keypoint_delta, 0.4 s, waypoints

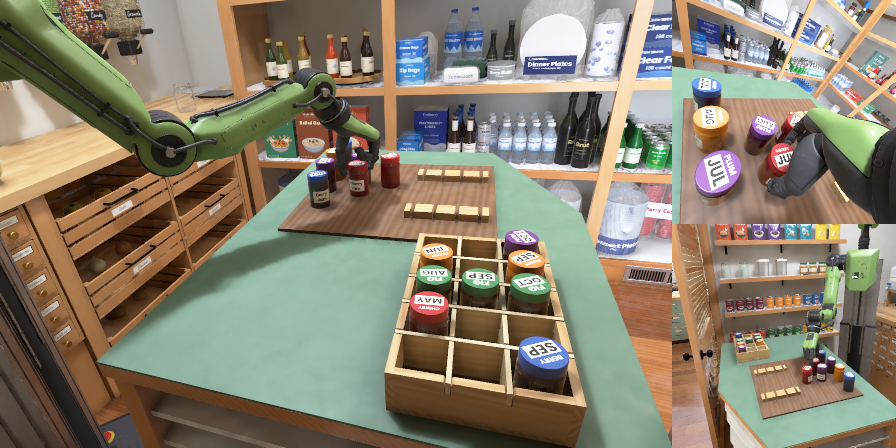R 23 319 886, -6 99 12, 90 0 44, 34, tips 15 13 124, 15 80 125, 7 43 74, -10 40 66. Base. Camera 1293, -4 46 89, 100 8 0

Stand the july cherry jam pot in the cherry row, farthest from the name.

R500500500507499503493499496t500505500i500495500m500500500r500500500 B500500500
